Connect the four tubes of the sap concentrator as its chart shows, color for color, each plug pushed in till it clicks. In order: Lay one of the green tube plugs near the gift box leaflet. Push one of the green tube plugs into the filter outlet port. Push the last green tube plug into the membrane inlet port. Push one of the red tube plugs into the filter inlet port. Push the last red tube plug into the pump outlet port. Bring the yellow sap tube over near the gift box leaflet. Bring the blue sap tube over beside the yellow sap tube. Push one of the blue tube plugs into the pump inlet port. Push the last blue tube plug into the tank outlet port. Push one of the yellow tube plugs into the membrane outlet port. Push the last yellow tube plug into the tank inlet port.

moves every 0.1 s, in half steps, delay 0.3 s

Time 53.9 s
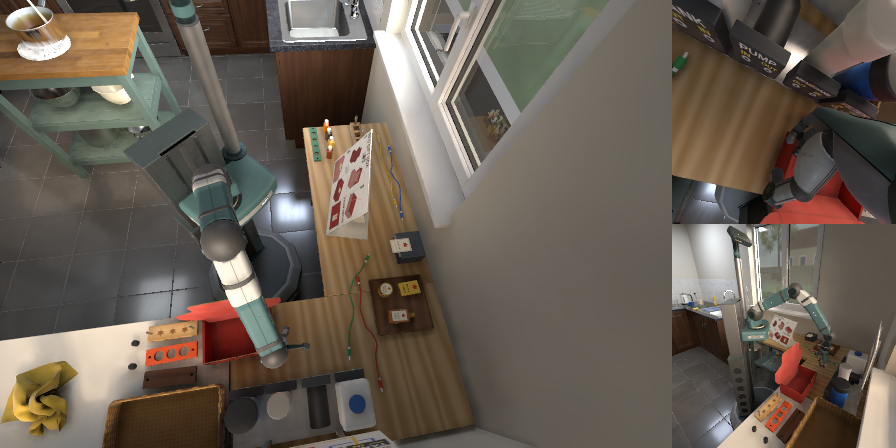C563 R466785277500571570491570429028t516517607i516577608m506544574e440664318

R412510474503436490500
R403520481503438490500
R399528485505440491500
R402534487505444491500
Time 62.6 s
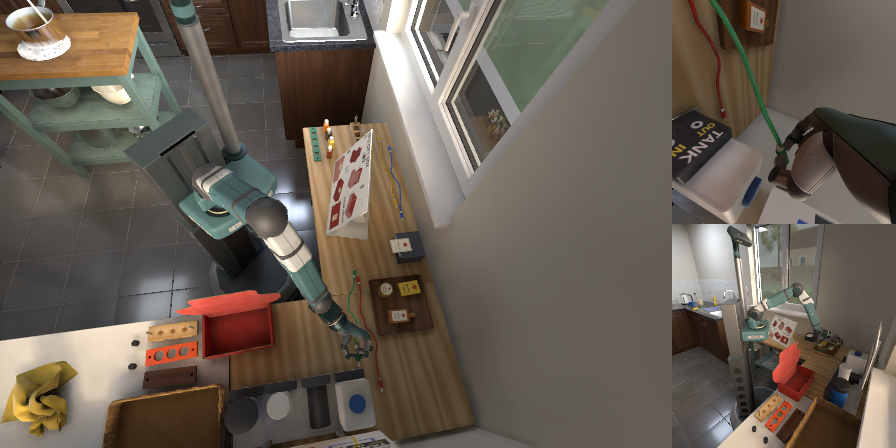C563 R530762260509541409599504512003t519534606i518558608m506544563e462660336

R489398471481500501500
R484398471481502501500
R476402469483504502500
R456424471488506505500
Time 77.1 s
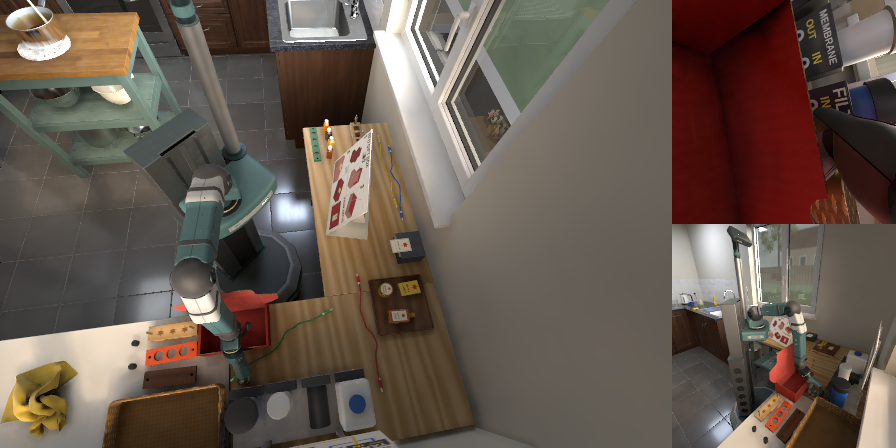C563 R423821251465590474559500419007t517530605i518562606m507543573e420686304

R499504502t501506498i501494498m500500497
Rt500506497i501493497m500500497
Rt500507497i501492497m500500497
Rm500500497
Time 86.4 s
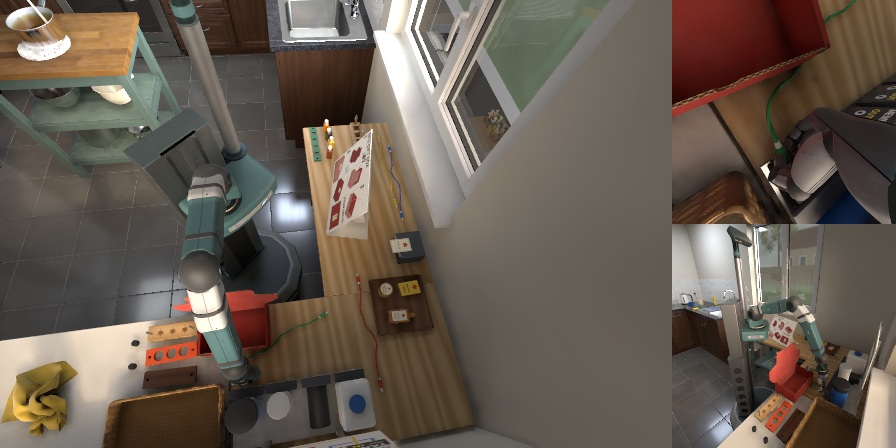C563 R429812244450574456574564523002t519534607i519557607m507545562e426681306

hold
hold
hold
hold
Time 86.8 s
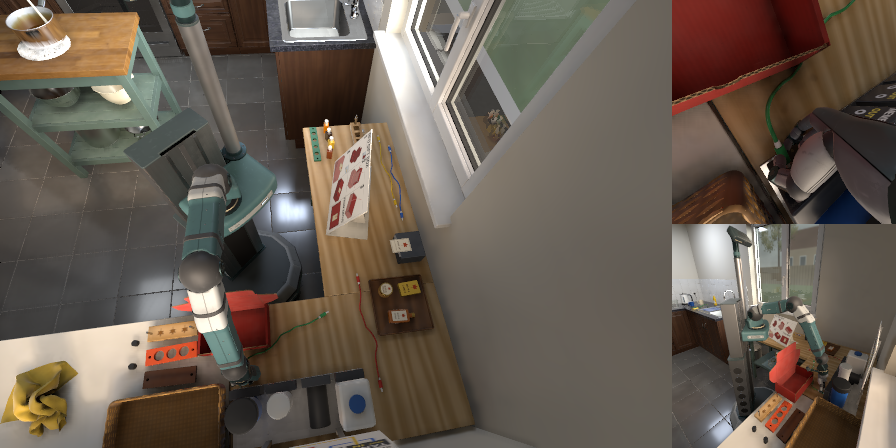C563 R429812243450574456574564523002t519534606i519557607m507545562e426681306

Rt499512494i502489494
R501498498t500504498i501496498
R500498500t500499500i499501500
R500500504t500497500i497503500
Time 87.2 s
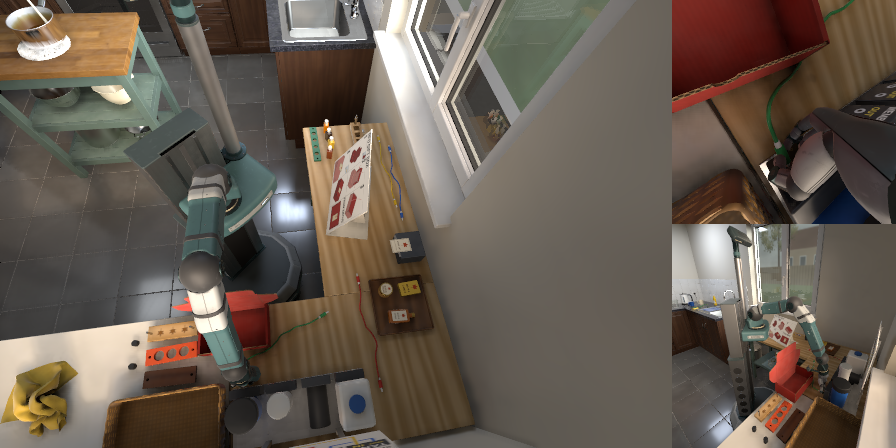C563 R429812243450574456574564523002t520534607i521557607m507545562e426682306

R498500512t500495500i499504500
R495498522i499503500
R493498526t500499500
R492500523t498505500i499496501m499499512
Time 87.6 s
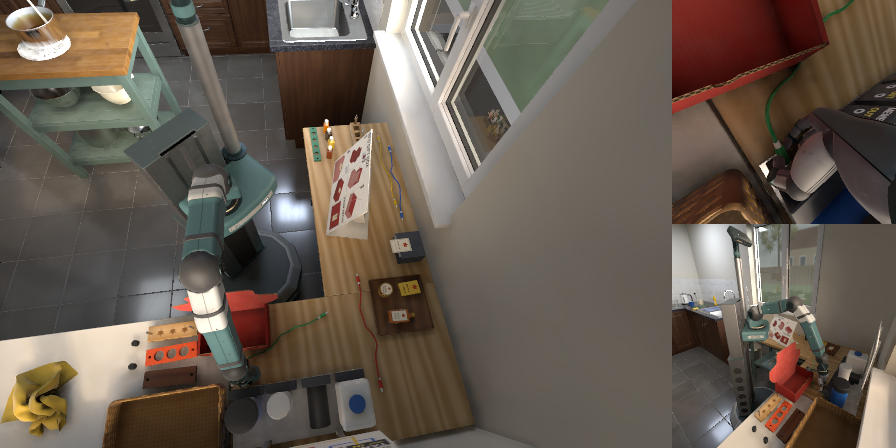C563 R429811244450574456574564523007t520531607i519560607m507545562e426681306

R496502511
R498502499500500500500t498505500i500495500
Ri500500499m500500503
R499498497t500503500
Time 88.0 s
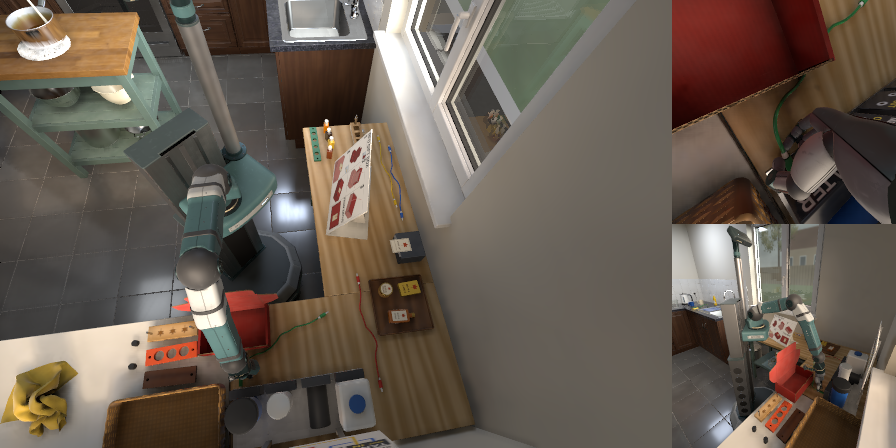C563 R428811248450574456574564523004t518532607i518559609m506543571e426678307

hold
Rt500499499i500497499
Rt501502497i501493497m500500498
Rt501507495i502489495m500500497
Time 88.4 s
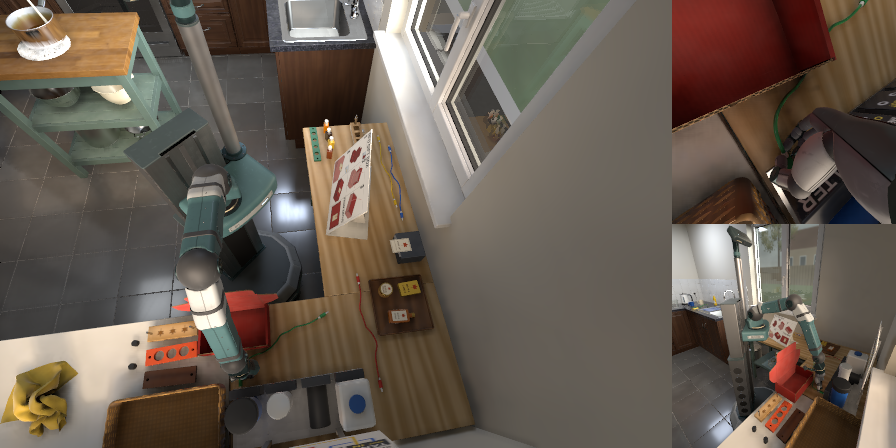C563 R428811248450574456574564523000t517536607i518559608m506543574e426678307

Rt501511494i502488494m500500497
R500500500m500500497
Rt501511495i502489495m500500497
Rt501509496i501491496m500500497
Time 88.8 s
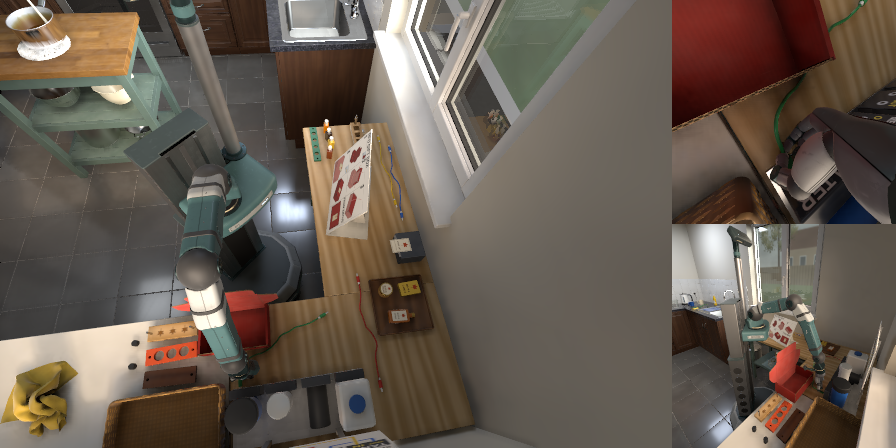C563 R428811248450574456574564523000t518537605i519555606m506543572e426678307

R499502497t501505498i501495498m500500497
R499502493t500506498i501494498m500500497
R500502488i500494497m500500497
R499500486t500507496i501493496m500500497
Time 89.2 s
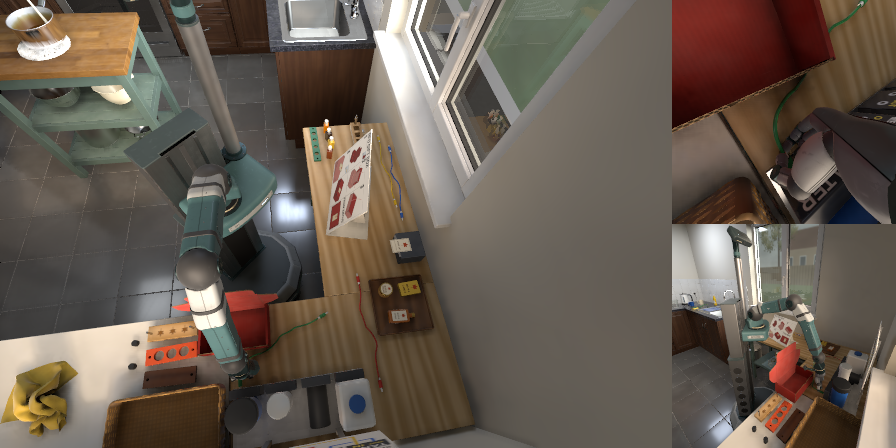C563 R427811248450574456574564523000t518537606i520555607m506543568e426679307

R501500482t500509495i502491495
R500500479t500510495i502490495m500501498
R501500478t499511495i501489494
R500500475t499512494i500487493m500501499
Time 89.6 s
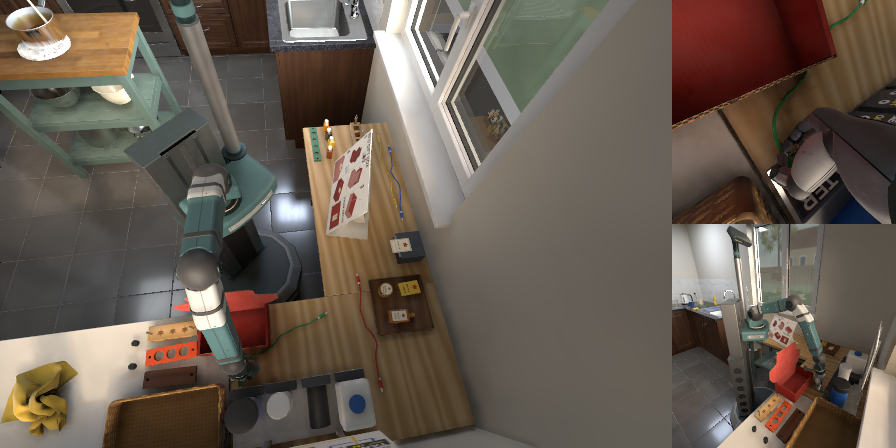C563 R427812247450574456573564523000t520537605i520555607m506543564e426680307

R501500473t499513494
hold
hold
R502496480
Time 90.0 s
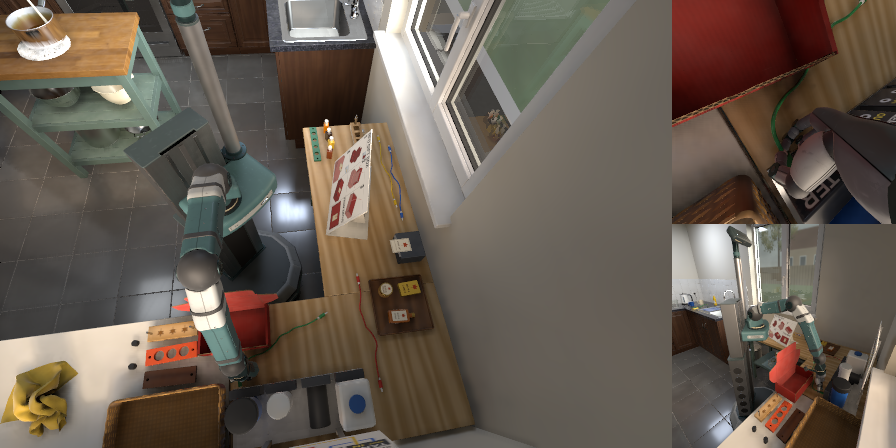C563 R427812246449574456573564524000t521538605i521555607m506545563e425681306

R503494486
R504494484
R505494482
R504494480
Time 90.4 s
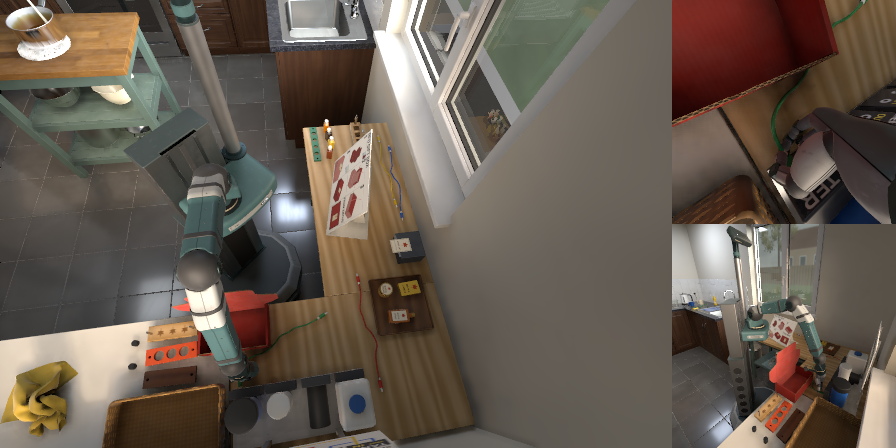C563 R427812247450574456573564523000t520538605i520555607m506545563e426680307

R504496477
R503498474
R502496471
R501496469
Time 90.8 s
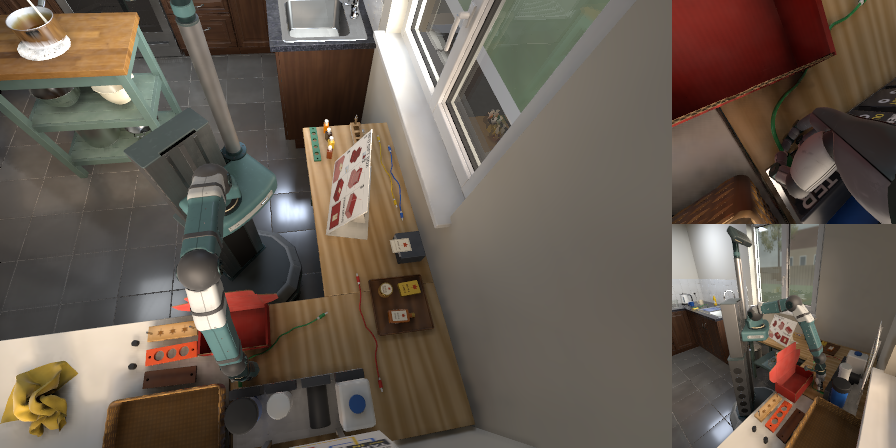C563 R427812246449574456573564524000t520538605i520555608m506545563e426680306

R503496465
hold
hold
hold
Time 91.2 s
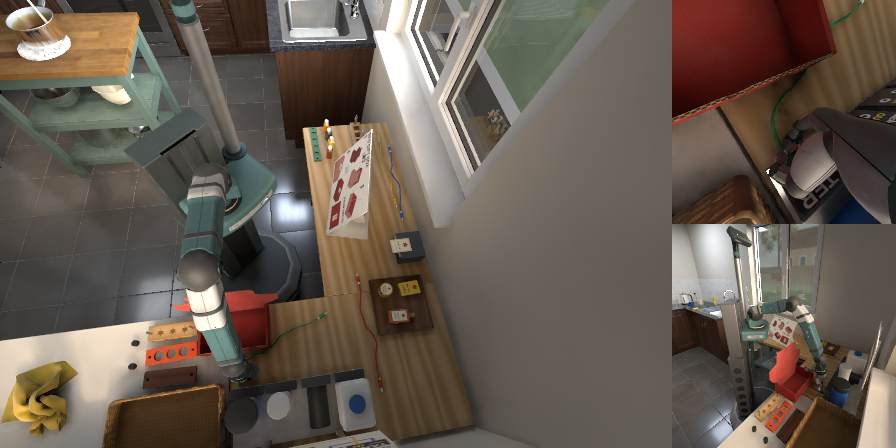C563 R427812246449574456573564524000t521538605i520556608m506545563e426681306

R503494479
R502494483
R502492483
R503492481
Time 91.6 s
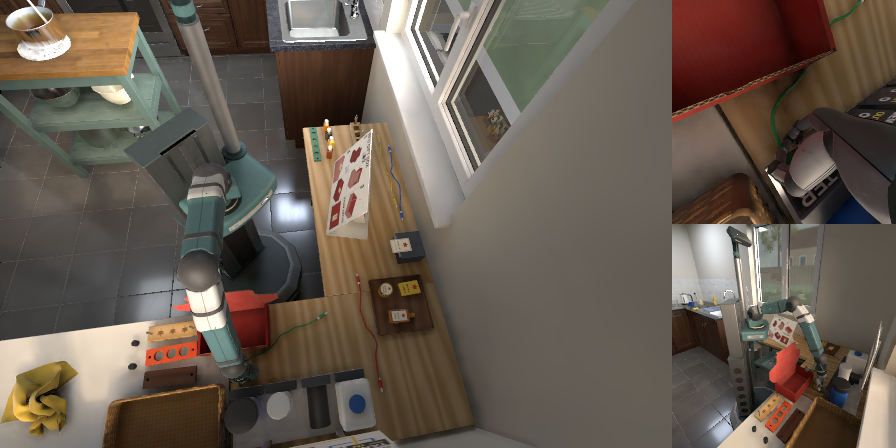C563 R427812245450574456573564524000t523539604i520556608m506545563e426681306

R503494479
R500494475
R500496470
R502496467
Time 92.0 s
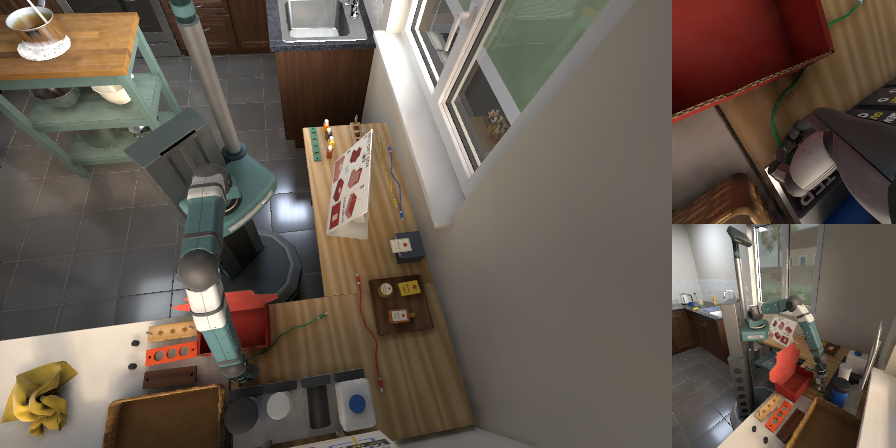C563 R428812245450574456573564524000t523539604i520556608m506545563e426680306

R503496465
R500496468
R500494468
hold
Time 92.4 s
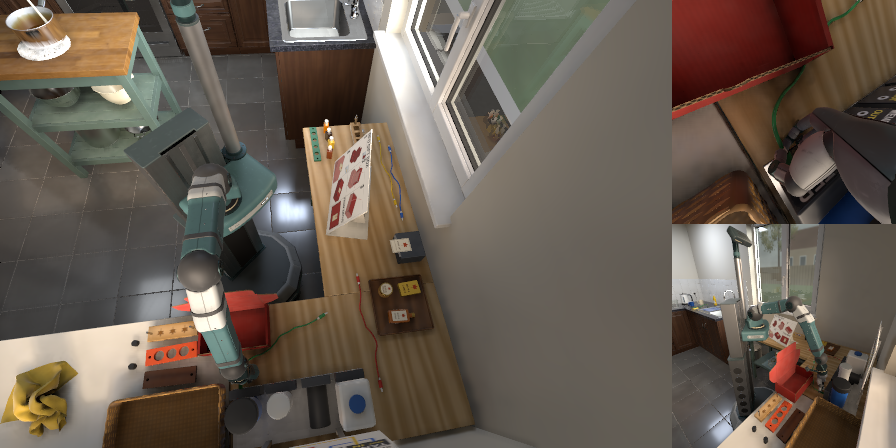C563 R428812244449574456573564524000t523540604i520557608m506545563e426681306

R503494470
hold
R504496468
R503498470
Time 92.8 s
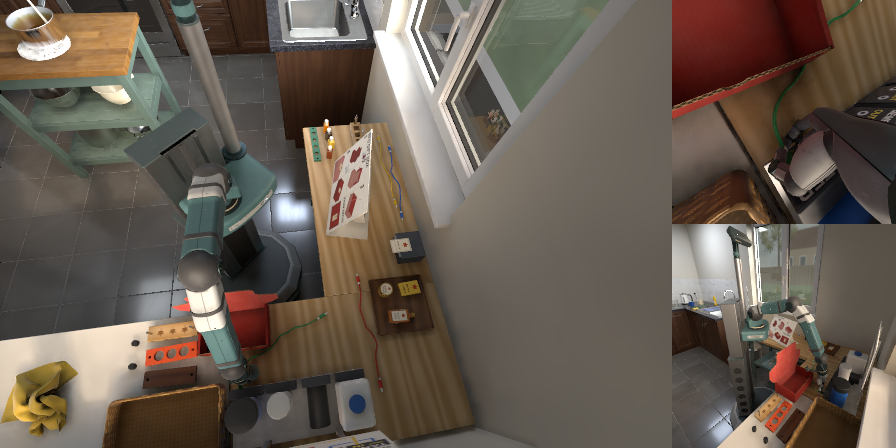C563 R428812244450574456573564524000t523540603i520557608m506545563e426681306

R501498469
hold
R500498468
hold
R499496470
R500494468
hold
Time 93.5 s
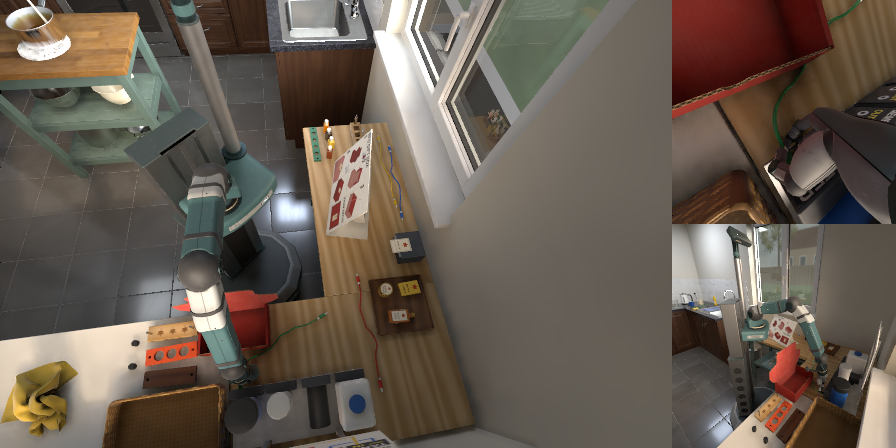C563 R428812244450574456573564524000t523540603i520557608m506545563e426682306

R501496469
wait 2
R502498480
R500500491t497509496i501485491
R500500496t496504498i500489494m500500502
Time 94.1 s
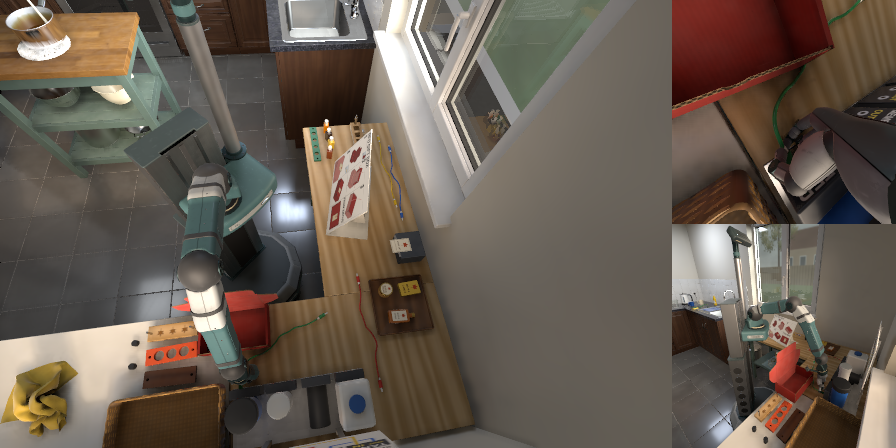C563 R428812244450574456573564524000t523541603i520557608m506545563e426682306

R501498498t495495502i499500498m500499507
R509484509t496489503i499509500m500499507
R521464523501502498500t496488503i499510499
R542448539500508496500t497490502i499508499m500500502
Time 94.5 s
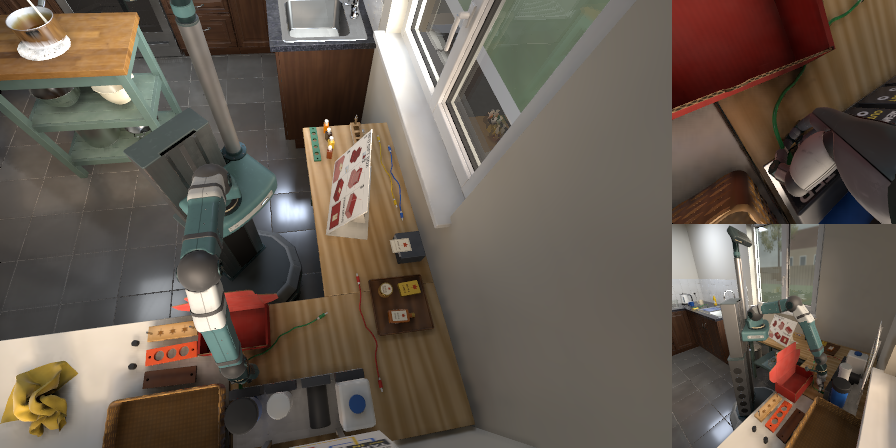C563 R428812245450574456573564523000t521539604i518557608m506544564e426680306

R558440548499514493500t499496500i499503500m500500505
R570436548500520491500m500500504
R579436543500526488500
R587444546499530486500t500501500i500499500
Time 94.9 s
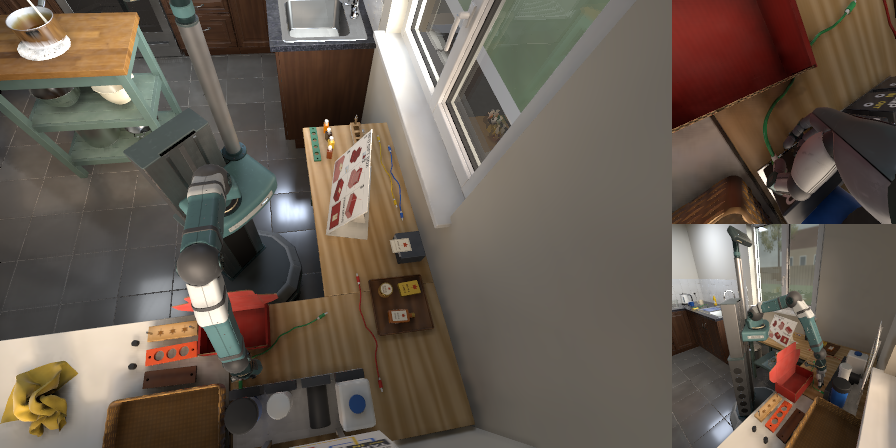C563 R434803251450575457576562520013t517527607i517567607m506543570e430669312

R594456549497532485500
R596474553497534480500
R598490554496536477500
R601500553496536475500
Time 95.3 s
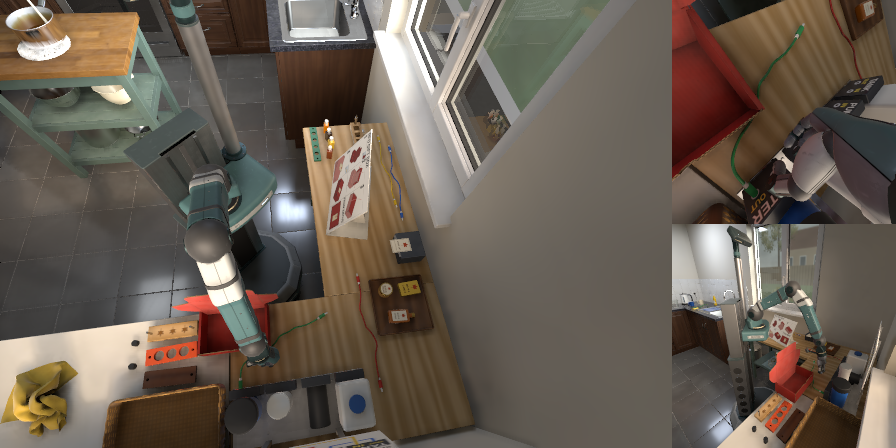C563 R451791261449579466583555503013t517527606i517567608m506543574e438658321

R603506554497536473500
R602510556498534471500
R599512557500534468500
R591520562502534467500
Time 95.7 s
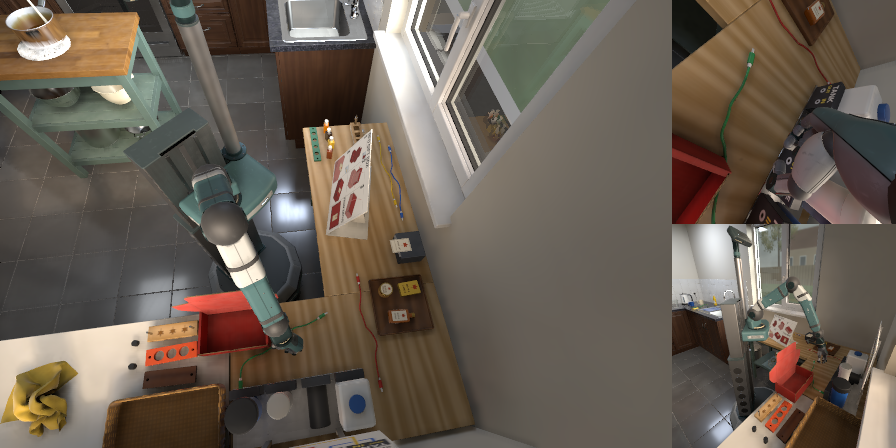C563 R472789273456587476589540479012t517528606i517567608m506543574e447656328

R585528565503532465500
R567538565500526466500
R549542561500520470500
R529538550499512477500
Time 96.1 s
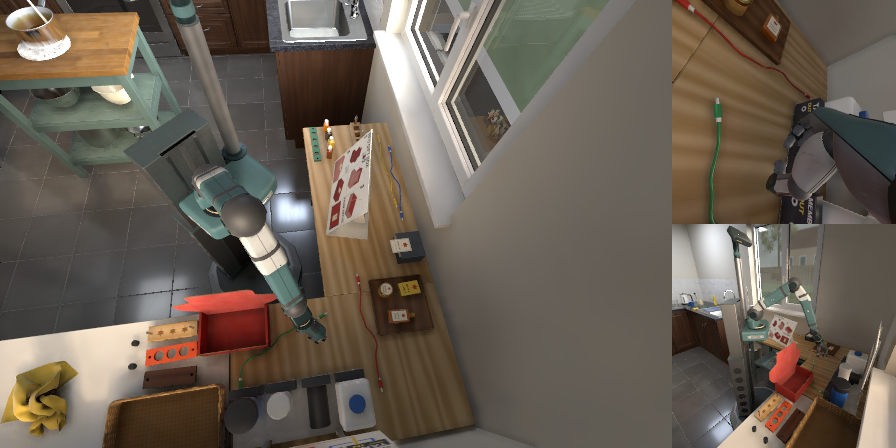C563 R493793286472595486588519456012t517528606i517567608m506543574e457658333

R519528536500508484500
R510516519500504491500
hold
hold
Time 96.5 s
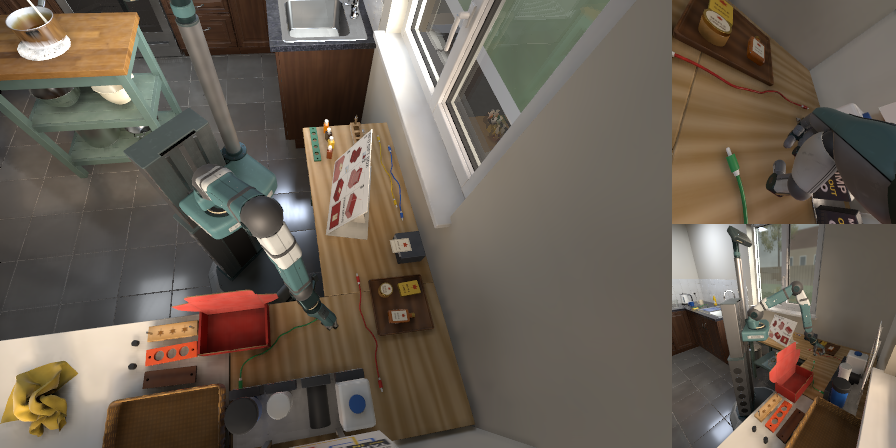C563 R502801297490599488583502445012t517528606i517567608m506543574e464664334

hold
hold
hold
hold
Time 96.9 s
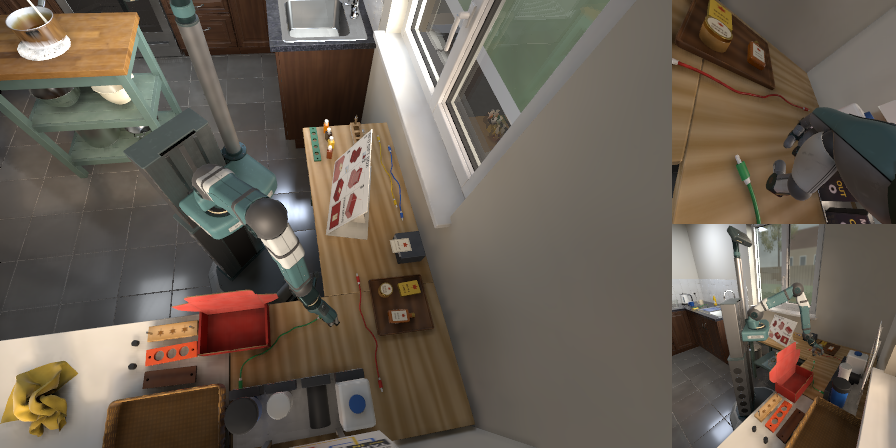C563 R503802299492599489583500444012t517528606i517567608m506543574e464665334

R495516504504504497500t500499500
R492536510506510494500
R491548513508514493500
R488552514508514493500
R489554512507512495500
R492552510505510496500
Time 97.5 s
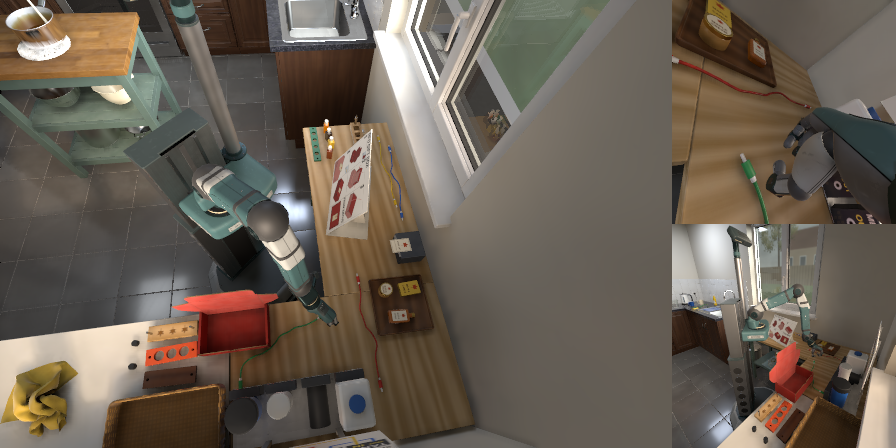C563 R502807300494600492580500440013t517527607i517567608m506543574e466670332

R496540507
R499528502501502498500t501505500i501495500
R500516500
Ri501495500
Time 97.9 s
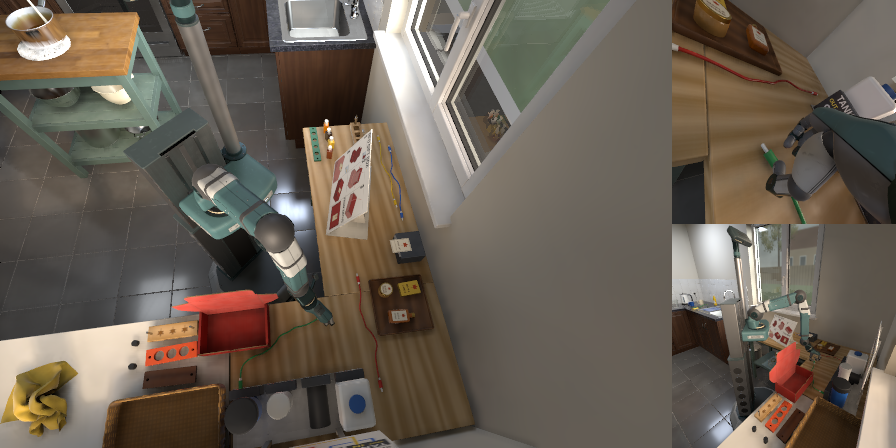C563 R500818303497600497575500433013t517527607i517567608m506543574e469679330

R500502500t500502500i500495500
R500502500t500502500i500495500
Rt500502500i500495500
R500502500t500500499i500498499
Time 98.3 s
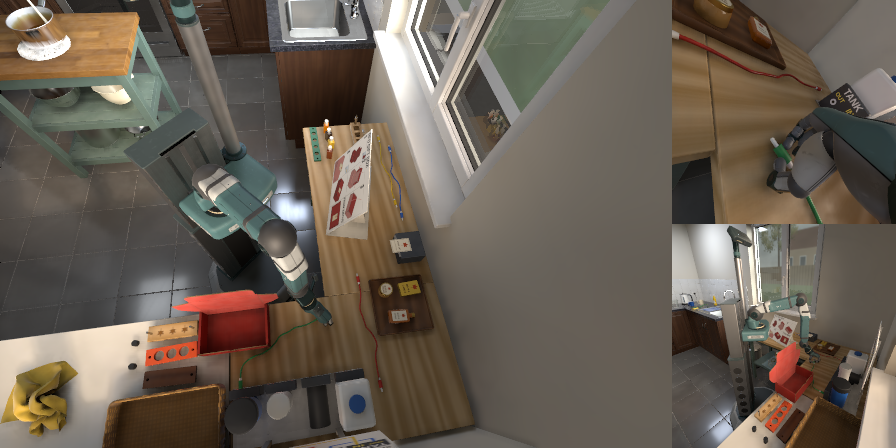C563 R500821303498600498574500433006t518531607i518561608m506543574e469682329

Rt500504497i501495497m500500498
Rt501508495i502492495m500500497
Rt501509495i502492495m500500497
Rt501510496i502490495m500500497
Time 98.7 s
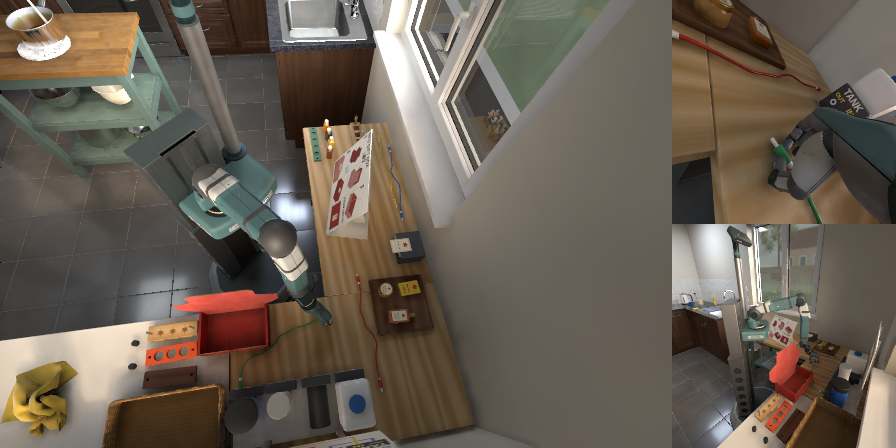C563 R500822303498600498574500433004t518532606i518558608m506543574e469682329

Rm500500497
Rm500500497
R501500494t501508497i501491496m500500497
R506500473499498502500t501506497i500492496m500500497
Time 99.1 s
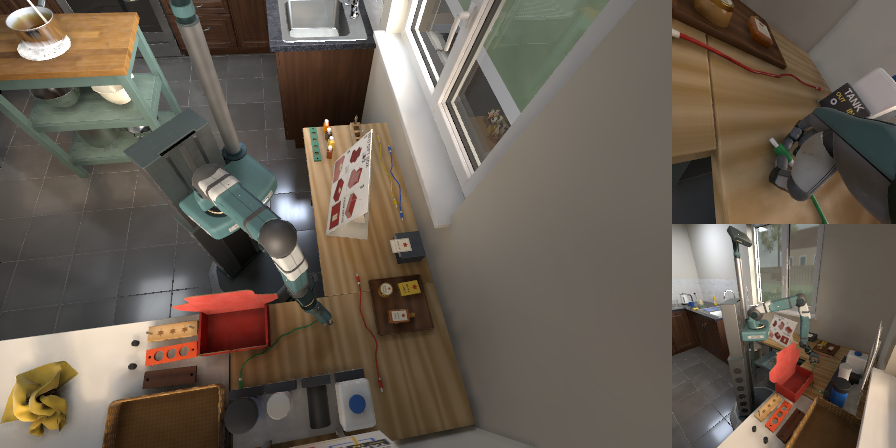C563 R500822303498600498574500433001t518534605i519557607m506544570e469682329

R511502456499502502500t501505498i500493497m500500497
R512502445506516494500t501504498i501494497m500500497
R512502441512532486500m500501498
R510502444514538483500t500503498i501495497m500501498
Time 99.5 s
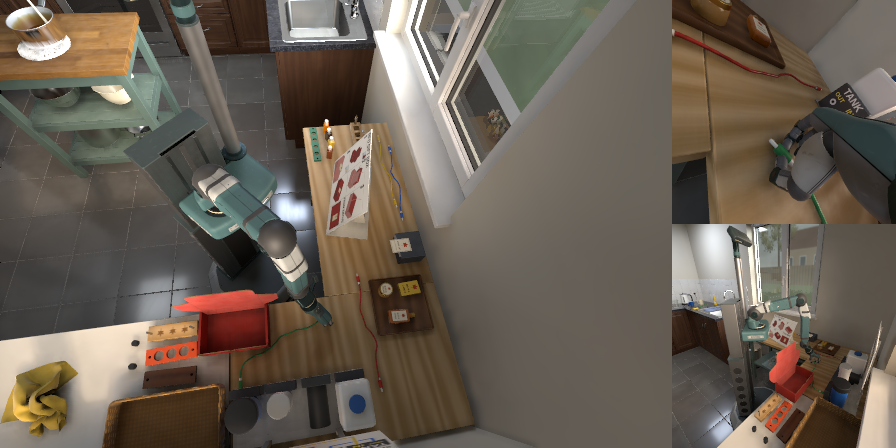C563 R501822299497600497574500433001t518534606i518557608m506544566e468682328

R509502450513538480500m500501499
R509502455513538477500t500503499i500495498
R508502456513538477500
R507502458512538475500i501495498
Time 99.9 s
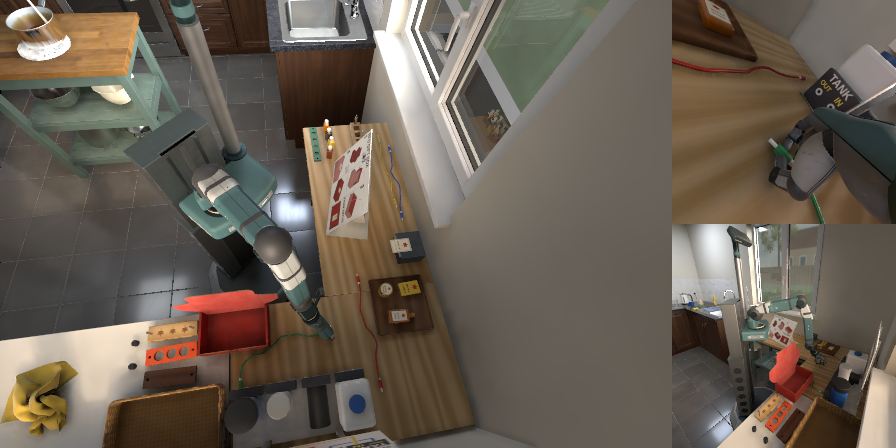C563 R504822288507600505557500418002t518534606i519558608m506545563e465685324

R507504458508536473500
R506504460507536472500
R507502463505534471500
R507502467504528472500
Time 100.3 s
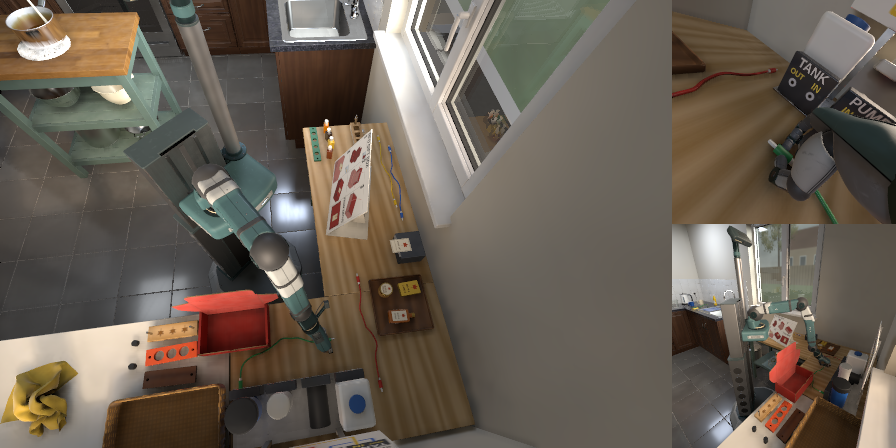C563 R507822279527596509532500405003t518534606i518558608m506545563e463689321

R505502475503520479500
R503502486501510489500
R500502496500504496500
hold
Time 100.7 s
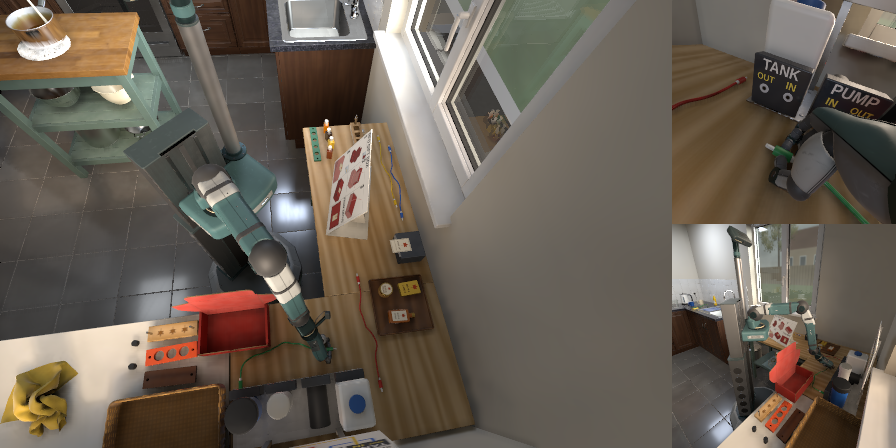C563 R510822271547588504509500400002t518534606i519558608m506545563e462694319

hold
hold
hold
hold
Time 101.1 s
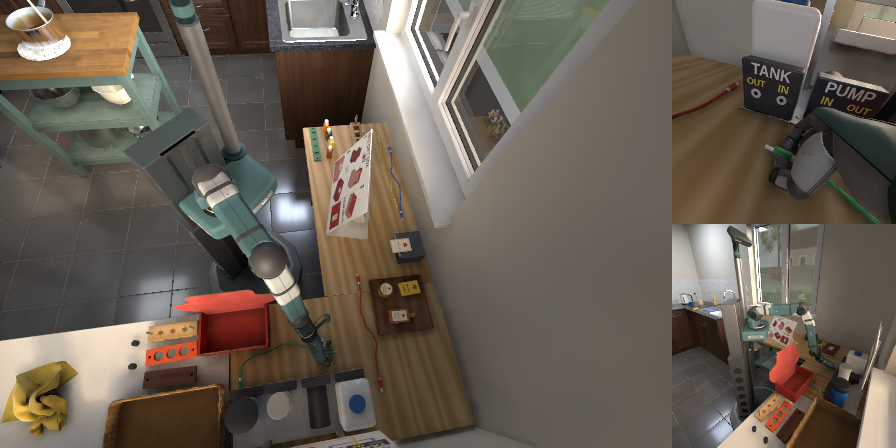C563 R510822270550586503506500400002t518534606i519558608m506545563e462695319

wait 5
Rt500502499
hold
hold
hold
Rt500504498i501495497
R500496500t500508496i501491495m500500501
R500476500t501510495i502489494
R500452500500500500500
R494428499501506494500t501511495i502489494m500500499
R485414494504514489500
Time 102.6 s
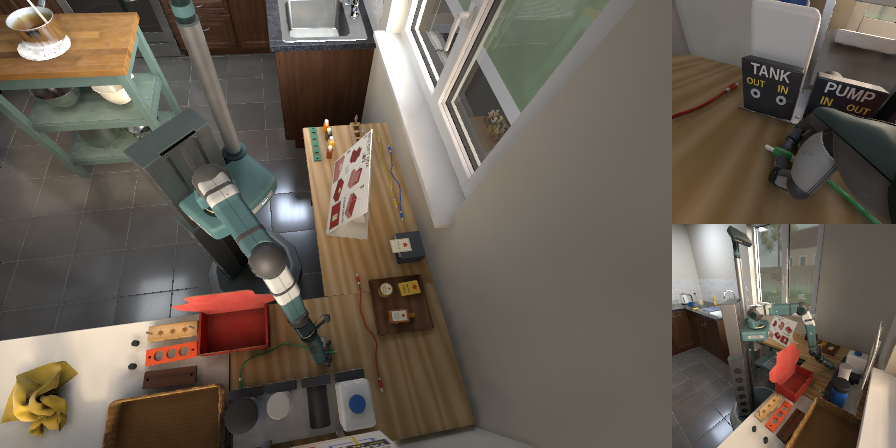C563 R510821270550586503506500400002t518534606i518557607m506545563e462692319

R474406490508526477500
R466404488510534469500
R460404485510538465500
R457406483510538462500
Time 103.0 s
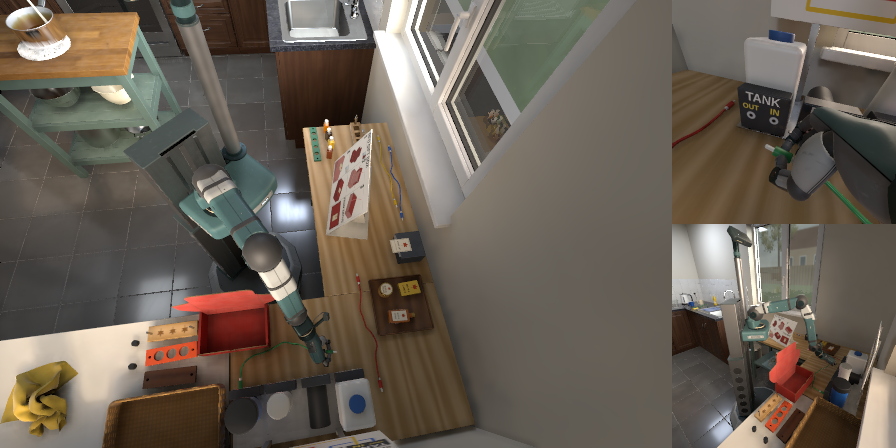C563 R508805269556583500498502400002t518534606i519557607m506545563e458677321

R451410482509536464500
R444412481508534468500
R438418480509534471500
R434422479508532473500
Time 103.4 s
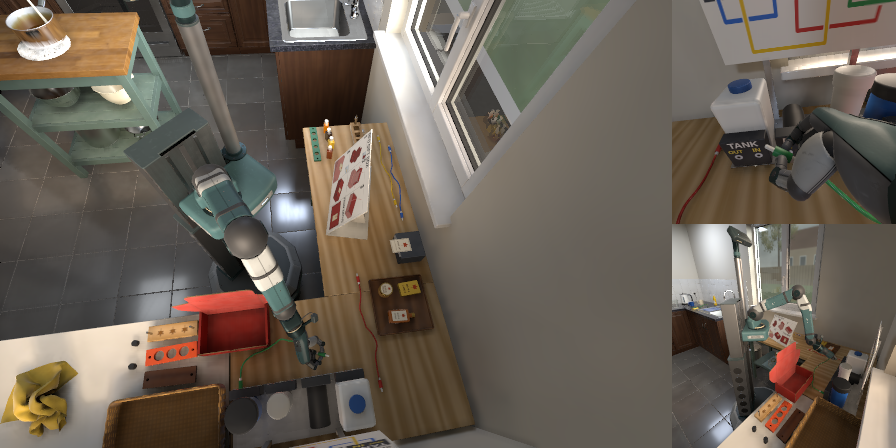C563 R499783265575565487472513405002t518534606i519557607m506545563e450662324

R428424476507532474500
R427426476506530476500
R424428476505530478500
R424430476505530478500
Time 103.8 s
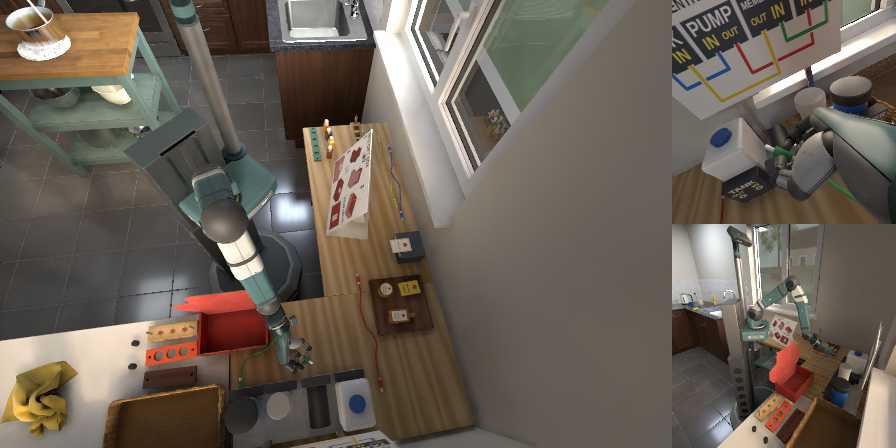C563 R486765260582549471454527416002t518534606i519557607m506545563e439650329

R422432475508530477500
R420440474510532478500
R417466477520536477500
R419500481531538476500
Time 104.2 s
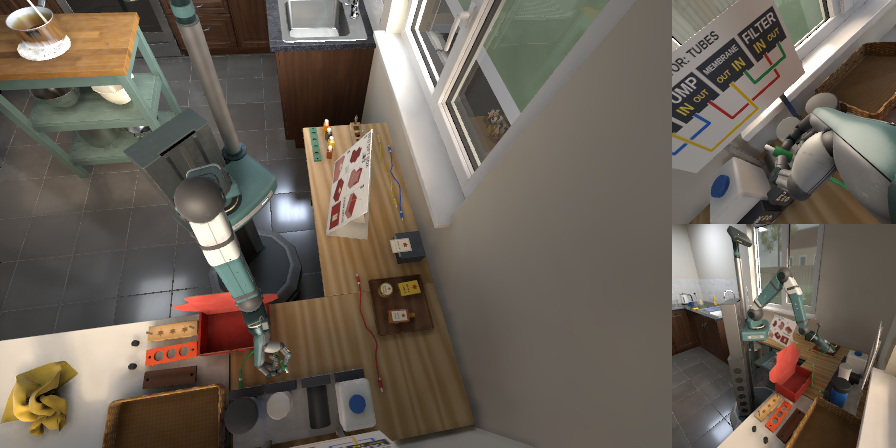C563 R470749254581537455442540429002t518534606i519557607m506545563e429640337

R442544489541532484500
R467584498545522493500
R485602503544514499500
R493604505542512503500
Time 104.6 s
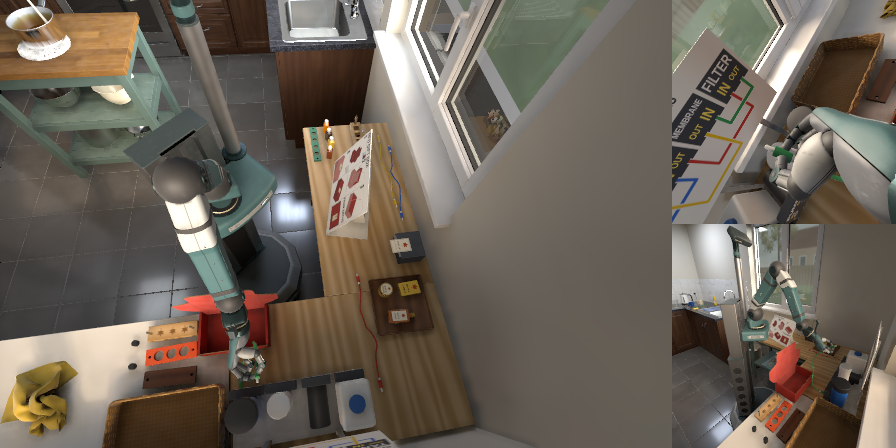C563 R453744249573533440435562455002t517534606i519557607m506545563e423636339

R498604508539510503500
R502604508537508504500
R510604508529504505500
R516604509525500505500
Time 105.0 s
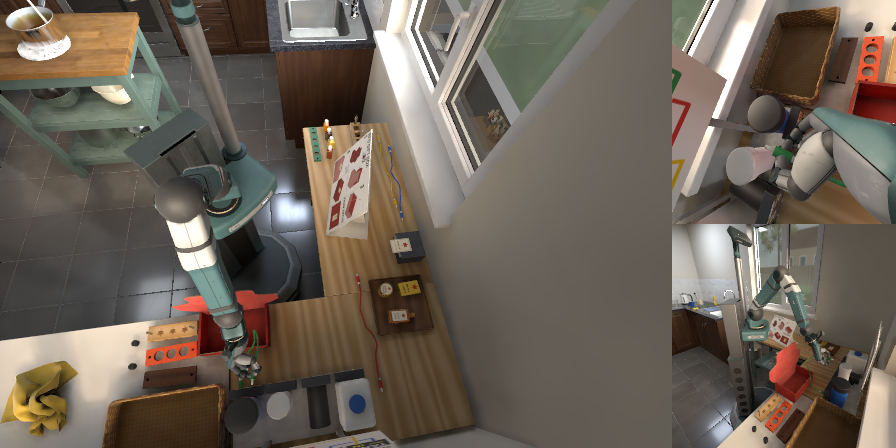C563 R450766250567551446433572484002t517534606i519557607m506545563e426646328

R523602508518494505500
R528598507513490505500
R528588504506486506500
R524576502500482504500
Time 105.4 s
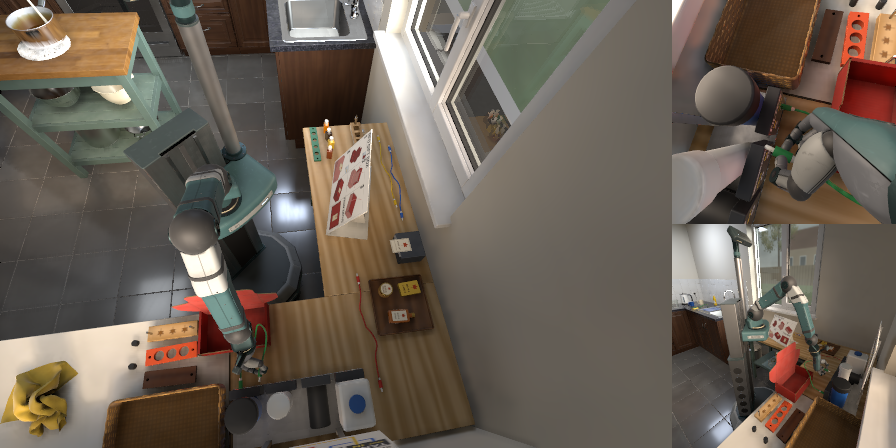C563 R453790253564563457430572501002t518534606i519557607m506545563e431661317

R516558500495482504500
R511540497495484504500
R505520498
hold
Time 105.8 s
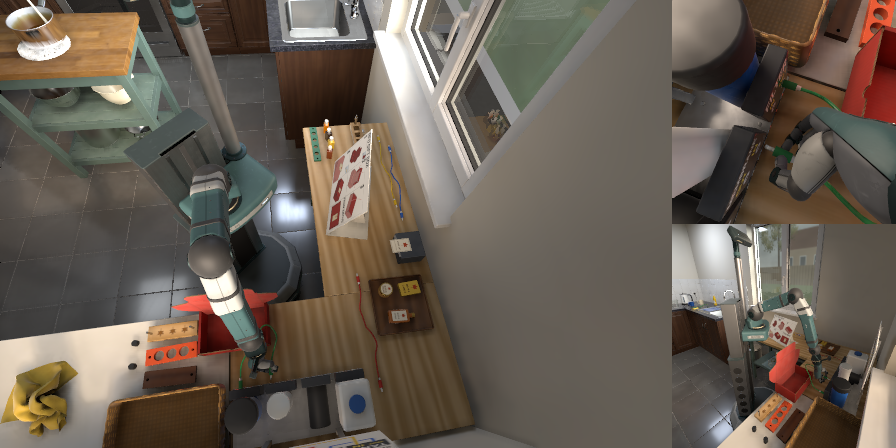C563 R459808254566567467428569496002t518534606i519557607m506545563e435675311

R500500500498500499500
hold
hold
hold
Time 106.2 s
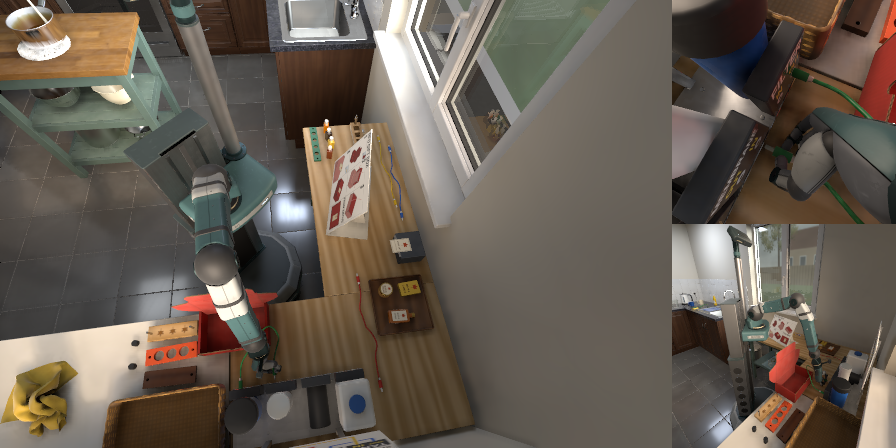C563 R460812254567568469427568490002t518534606i519557607m506545563e436678310

hold
R500496496506500501500t502512494i502488493
R500494491511502504500t502513493
R501496489510502503500i501487492
R501498489t503513493
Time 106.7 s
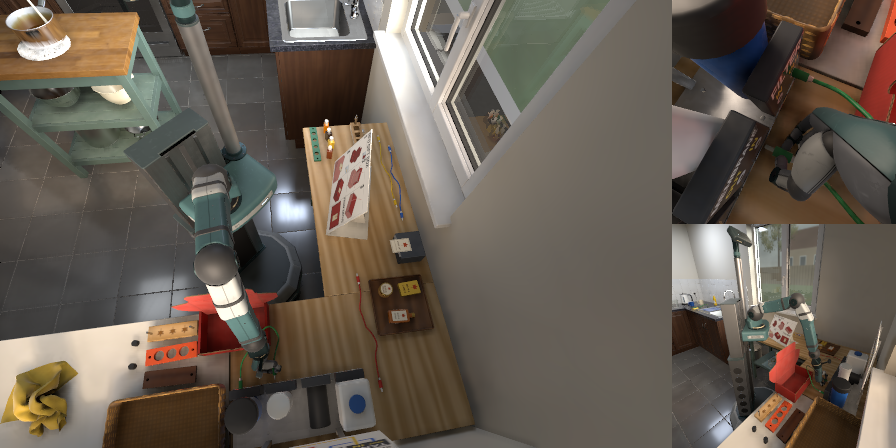C563 R460812253567568469427568491002t518534606i519557607m506545563e436678310

R501498489
R501498489
R500500491
R502500488
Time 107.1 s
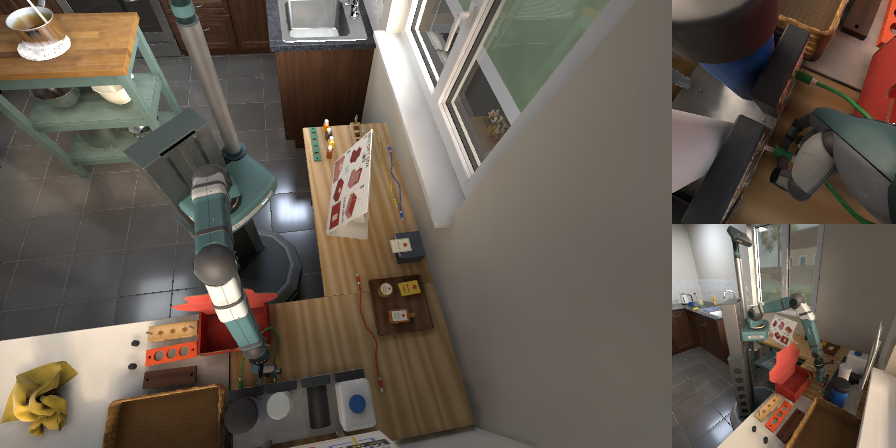C563 R460811251566570473426567495001t518534606i519556607m506545563e435678310

R503498486
R504498484
R504498484
R504498484
